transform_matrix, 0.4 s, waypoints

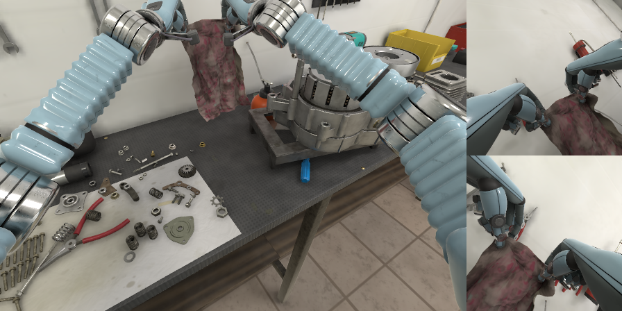R 792 -236 1195, 57 1 -82, 82 6 57, 0, tips 17 83 125, 18 94 128, 7 70 80, -10 65 58, -22 62 51. L 778 -122 1196, 47 -38 -79, -79 21 -57, 0, tips 17 -82 125, 17 -97 128, 5 -58 81, -14 -139 127, -21 -61 52. Head -19 41. Camera 126 -27 1357, 71 -24 -66, -32 -95 0
right matrix: -0.055 0.818 0.573 0.792 0.998 0.061 0.008 -0.236 -0.028 0.572 -0.820 1.195; gripper: 0.000; thumb: 0.017 0.083 0.125; index: 0.018 0.094 0.128; middle: 0.007 0.070 0.080; ring: -0.010 0.065 0.058; little: -0.022 0.062 0.051
left matrix: -0.384 -0.794 0.472 0.778 -0.900 0.207 -0.384 -0.122 0.207 -0.572 -0.794 1.196; gripper: 0.000; thumb: 0.017 -0.082 0.125; index: 0.017 -0.097 0.128; middle: 0.005 -0.058 0.081; ring: -0.014 -0.139 0.127; little: -0.021 -0.061 0.052
head: -0.325 0.721

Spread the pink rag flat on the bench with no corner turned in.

right matrix: -0.055 0.818 0.573 0.792 0.998 0.061 0.008 -0.236 -0.028 0.572 -0.819 1.195; thumb: 0.018 0.102 0.117; index: 0.023 0.070 0.118; middle: 0.007 0.069 0.076; little: -0.021 0.062 0.051
left matrix: -0.384 -0.793 0.472 0.778 -0.900 0.207 -0.384 -0.122 0.207 -0.572 -0.793 1.196; thumb: 0.019 -0.102 0.116; index: 0.022 -0.073 0.119; middle: 0.007 -0.057 0.076; ring: -0.016 -0.119 0.129; little: -0.021 -0.061 0.053
